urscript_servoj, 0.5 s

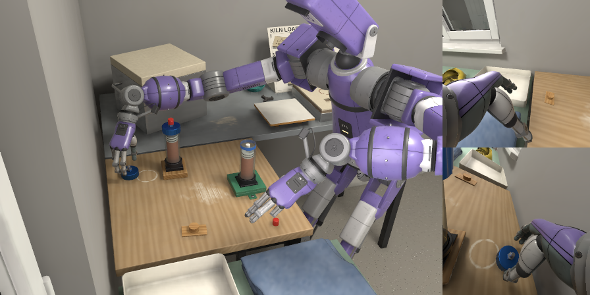R joints 87 41 -35 46 78 -71 -49, 648 -374 45, 0 0 -100, 79 61 0, 72, tips 15 3 125, 24 91 125, 6 90 125, -10 40 65. L joints 135 64 -114 127 54 -47 100, 511 139 151, 9 -49 -87, -98 -18 0, 96, tips 15 9 124, 23 -103 125, 6 -103 125, -10 -40 66. Torso joints 416. Base. Camera 1072 714 818, -50 -68 -53, -81 59 0
servoj([1.5254, 0.7186, -0.6134, 0.8033, 1.3618, -1.2413, -0.8628]) # right
rq_move(64) # right
set_thumb([0.015, 0.003, 0.125]) # right
set_index([0.024, 0.091, 0.125]) # right
set_middle([0.006, 0.090, 0.125]) # right
set_ring([-0.010, 0.040, 0.065]) # right
servoj([2.3576, 1.1162, -1.9851, 2.2092, 0.9428, -0.8117, 1.7395]) # left
rq_move(0) # left
set_thumb([0.015, 0.009, 0.124]) # left
set_index([0.023, -0.103, 0.125]) # left
set_middle([0.006, -0.103, 0.125]) # left
set_ring([-0.010, -0.040, 0.066]) # left
set_torso([0.416])
set_base([0.000, 0.000, 0.0000])

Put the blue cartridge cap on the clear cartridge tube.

servoj([1.4940, 0.6927, -0.6041, 0.7504, 1.3636, -1.1970, -0.9156]) # right
rq_move(68) # right
set_thumb([0.015, 0.005, 0.125]) # right
set_index([0.024, 0.089, 0.126]) # right
set_middle([0.007, 0.089, 0.125]) # right
set_ring([-0.010, 0.040, 0.067]) # right
rq_move(1) # left
set_thumb([0.015, 0.009, 0.125]) # left
set_index([0.023, -0.103, 0.126]) # left
set_ring([-0.010, -0.040, 0.065]) # left
